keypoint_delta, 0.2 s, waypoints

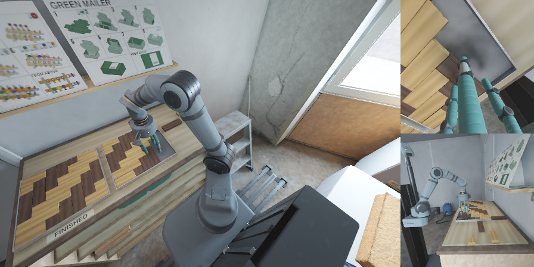R -254 593 419, -1 100 -1, 79 2 62, 63. Base. Camera 658, 0 75 66, 100 0 0

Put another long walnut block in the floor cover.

R529492591485493490484507489 B500499500
